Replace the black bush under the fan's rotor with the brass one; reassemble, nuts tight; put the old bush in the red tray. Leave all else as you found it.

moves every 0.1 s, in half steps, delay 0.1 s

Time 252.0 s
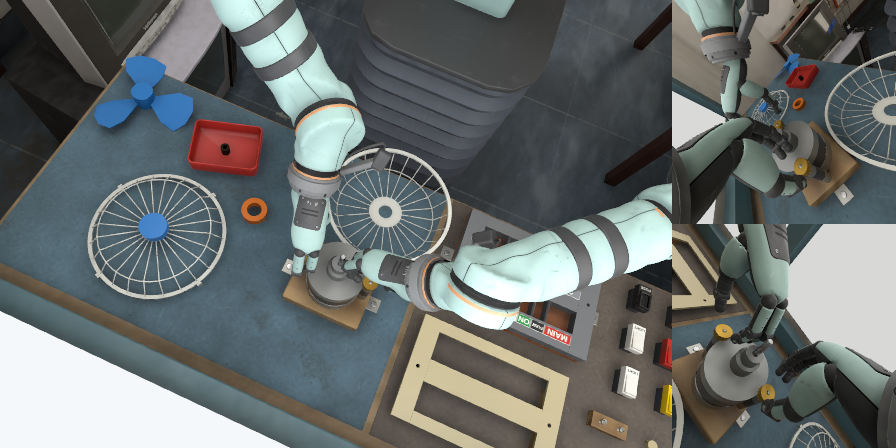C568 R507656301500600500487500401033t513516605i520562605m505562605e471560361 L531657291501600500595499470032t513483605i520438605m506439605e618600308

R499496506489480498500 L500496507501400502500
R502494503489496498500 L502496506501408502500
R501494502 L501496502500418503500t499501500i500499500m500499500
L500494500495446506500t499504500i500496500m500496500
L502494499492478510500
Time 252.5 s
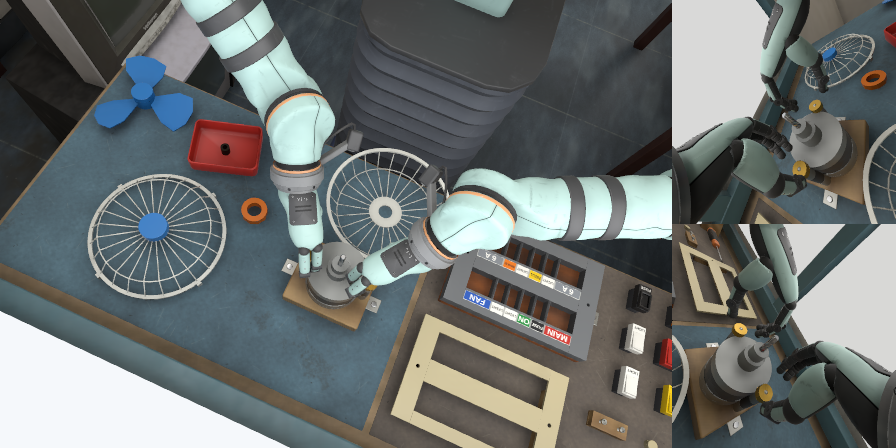C568 R507656302501600494510494401039t513514604i520565605m505566605e466562365 L530657292500600501588499548032t513483605i520438605m505438605e623599308

L503496500493496507500t500503500
L503498500497500502500i500499500
hold
L500496503
hold
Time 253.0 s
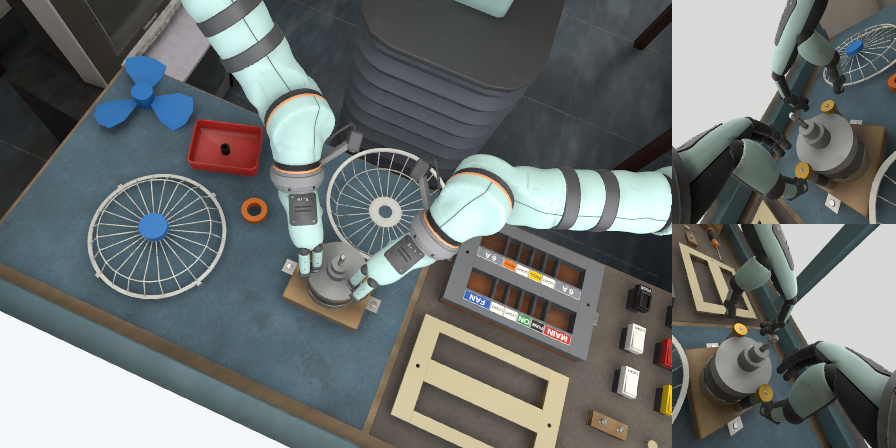C568 R507656302501600494510494401040t513514604i520565605m505566605e466562365 L531656291495600496578506562040t513487605i520434605m505435605e625602309

hold
hold
R502496503 L502496503
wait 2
R504496519501488502500 L515496514500512500500
R508496536504476502500 L531496527500524497500
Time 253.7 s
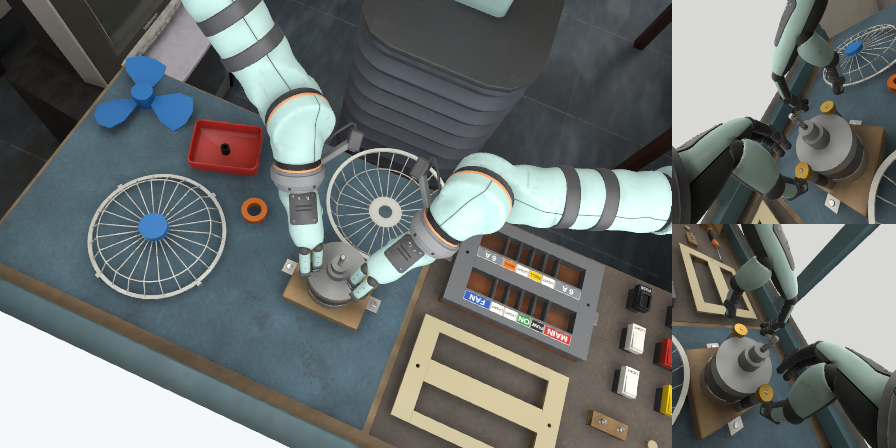C568 R507656302501600494510494401040t513514604i520565605m505566605e466562365 L531656292495600496578506562040t513487605i520434605m505435605e625601309

R509494545504470502500 L538496534502532496500
R509494548504466502500 L542496536502536496500
R510498549504466502500 L544496538502536496500
R510500549504466499500t500504500i500497500m500497500 L544498538504536495500t500497500i500503500m500503500
R510502549506466501500t500506500i500495500m500495500 L540502536504536495500t500494500i500505500m500505500
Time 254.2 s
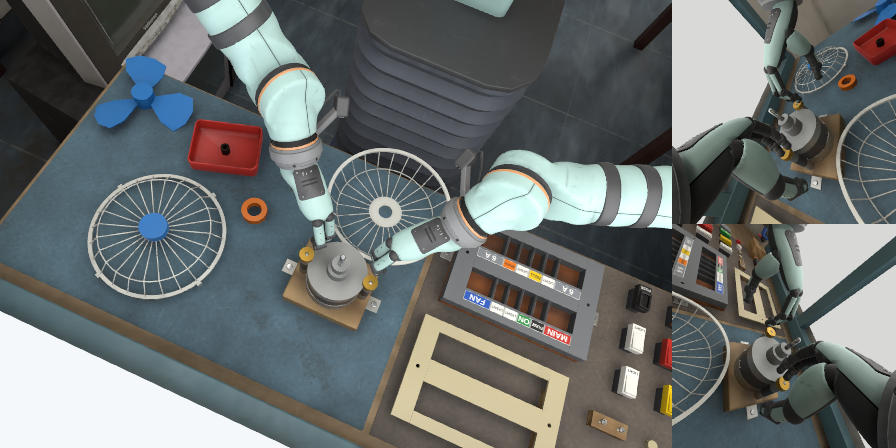C568 R509655313500600497537497407040t513514604i520566605m505566605e462559369 L541656300497600498593503537040t513487605i520434605m505434605e636596309

R512506548504466502500 L540508533502536496500i500505500
R515516553503466500500t500505500i500495500m500495500 L539514529502536499500t500495500i500505500m500505500
R518524558502468499500t500504500i500496500m500495500 L537520528502538499500t500496500i500505500m500505500
R521532561500468500500t500501500i500499500m500499500 L536524526502538499500t500496499i500502500m500502500
R524540562500466500500t500508498i500496499m500496499 L534526525502536499500t500499500i500502500m500502500
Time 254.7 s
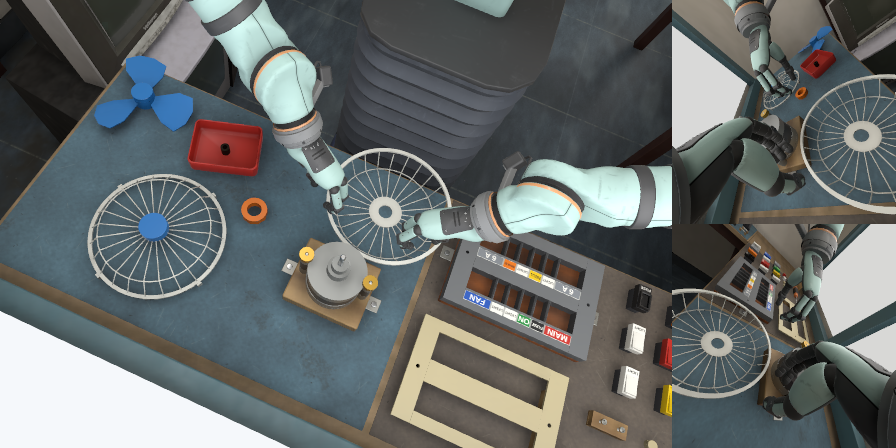C568 R513659327500600500565500424026t513520605i520559605m505559605e458560373 L551659308500600500600500503027t513481605i520441605m505441605e644591309

R525542560500466500500t500501500i500499500m500499500 L534526525500536500500t500495499i500502499m500502499
R524540559502468499500t500508498i500496499m500496499 L536528524500536500500t501489497i499506498m500506498
R520532550502472499500t499498501i500500501m500500501 L536530524500538500500t500498500i500501500m500501500
R515522536500480500500t500503500i500499500m500498500 L533530523500538500500t500494499i500503500m500503500
R508512519500490500500t500496501i500501501m500501501 L532526522500534500500t499506501i501497501m500497501
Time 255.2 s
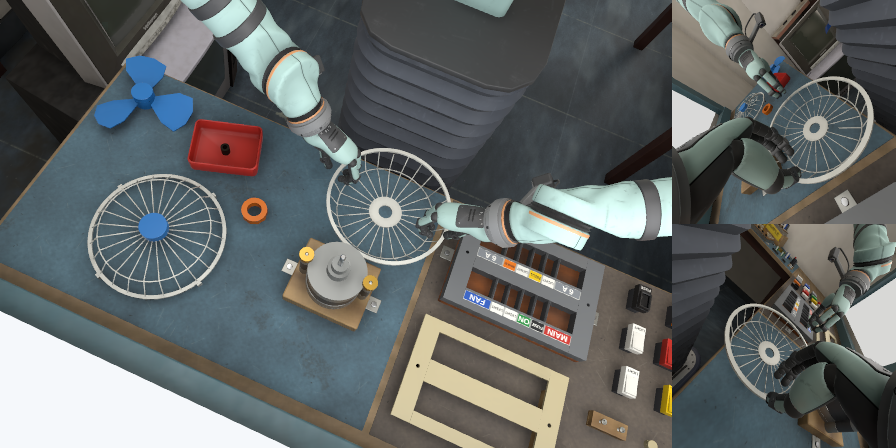C568 R519670342500600500584500446017t513526603i520556605m505556605e457570373 L561667315500600501595501469013t513472603i519446604m505446604e648592311

L525520519500528500500t500505501
L515510511500516500500
R500496503 Lt500503501
hold
hold
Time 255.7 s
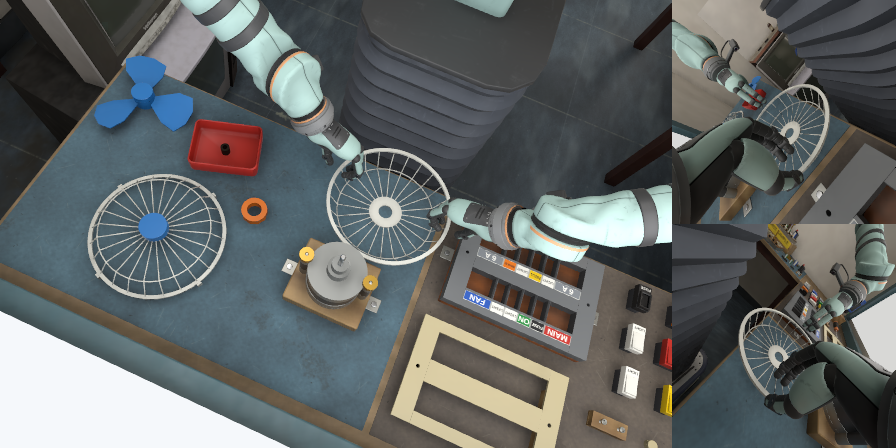C568 R520672345500600500587500450022t513523604i520557606m505556606e457572373 L567672318499600501587501450022t513478604i520443605m505443605e650595313

R500508500 L498508504499500498500
R499520498 L498520504498500497500
R499524498 L500524503
R500522500 L500522503
R500520503 L500520503
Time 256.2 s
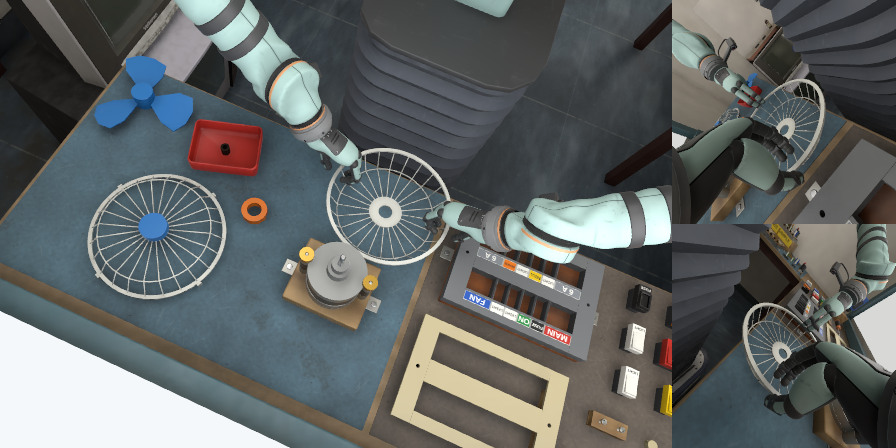C568 R520677344500600500587500450022t513522604i520557606m505556606e457575373 L566677318501600500587499450022t513478605i520443605m505443605e648598313

R500518503 L501516502
L501508502
hold
R501498502
Rt500503500i500496500m500497500 Lt500496500i500502500m500502500
Rt500505500i500494500m500494500 Lt500494500i500504500m500504500
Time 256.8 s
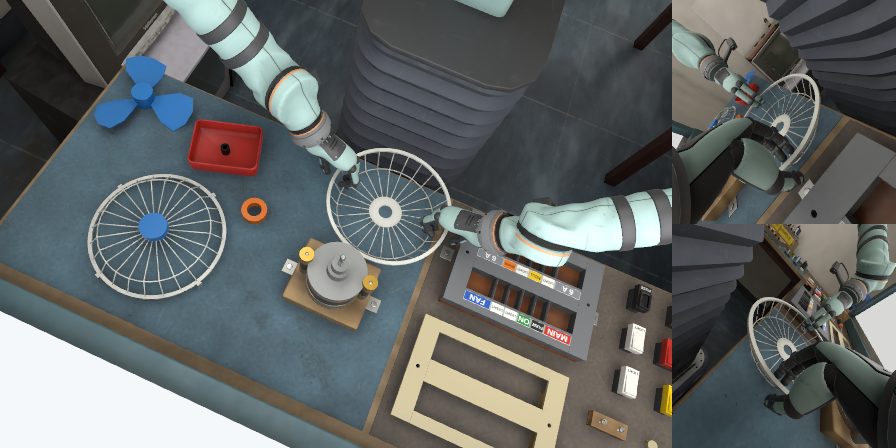C568 R520680344500600500587500450022t513523604i520557606m505556606e457579373 L566680318501600500587499450022t513478605i520443605m505443605e647600313

Ri500494500 Lt500494500m500504500
Rt500504500i500494500m500494500 Lt500495500i500504500m500504500
Rt500504500i500494500m500494500 Lt500495500i500504500m500504500
Rt500504500i500494500m500494500 Lt500495500i500504500m500504500
Rt500504500i500493499m500500499 Lt500495500i500505500m500505500
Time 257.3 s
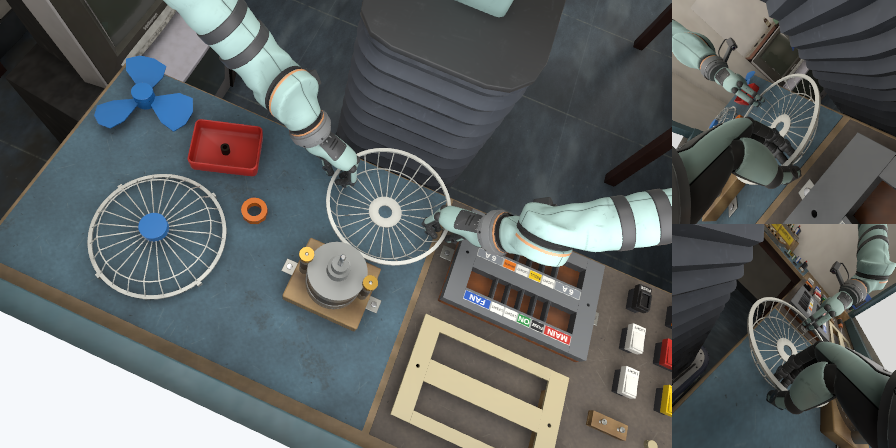C568 R520680344500600500587500450007t513529604i520548606m505548606e457580373 L566680318501600500587499450009t513470605i520449605m505449605e647600313

Rt500504500 Lt500495500i500505500m500505500
Rt499504500 Lt500495500i500505500m500505500
Rt499505500i500499500 Li499505500m500505500
Rt500501499 Lt500498499m500501500
Rt501505498i499496499m500497499 Lt500493498i499502499m500502499
